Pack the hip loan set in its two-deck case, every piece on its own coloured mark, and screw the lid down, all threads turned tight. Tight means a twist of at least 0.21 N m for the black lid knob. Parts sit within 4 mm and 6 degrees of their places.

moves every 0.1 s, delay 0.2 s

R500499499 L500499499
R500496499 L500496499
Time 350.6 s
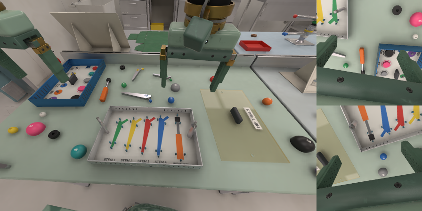C550 R518548305500600500401500514110e586499279 L427545309500600499401500513110e384486250

R500488498501500500500e499488495 L500488498501500500500e503487495
R500480497e497478491 L500480497e505476493
R500475497e496474490 L500475497e506471494
R500477499e496477492 L500477499e506473497
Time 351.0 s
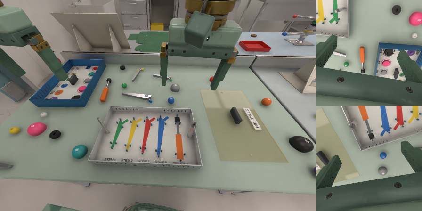C550 R518547307500600500401500514110e585499280 L427544311500600500401500513110e386485251

R500482502e496480493 L500482502e505476500
R501490502e498486496 L500490502499500500500e503482502
R501498501499500500500 L500497501
hold
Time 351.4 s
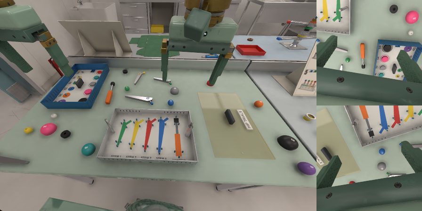C550 R519549311500600500401500514110e585498281 L428546315500600499401500513110e388483255

hold
hold
hold
R513497500501504500500 L489501492500492500460e488509493
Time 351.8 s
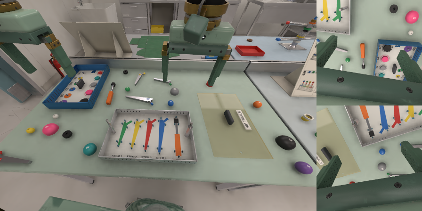C550 R518549311500600499401500514110e584498281 L428545315500600499401500513110e388483255

R527499502501509500500 L476506486500482500460e479516483
R539507502500513500500 L465517480500474500460
R547516502500516500500 L458527476500470500469
R550522503500517500500 L456532474500468500500
